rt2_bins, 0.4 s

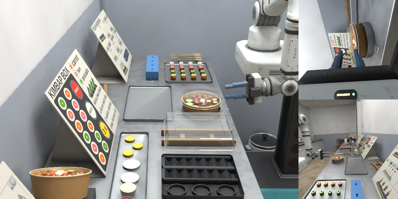R 283 415 91, 99 4 -12, -12 1 -99, 31. Base. Camera 558 1808 664, 2 -92 -40, -100 -2 0

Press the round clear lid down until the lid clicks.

0 162 129 141 126 177 128 255 128 128 128
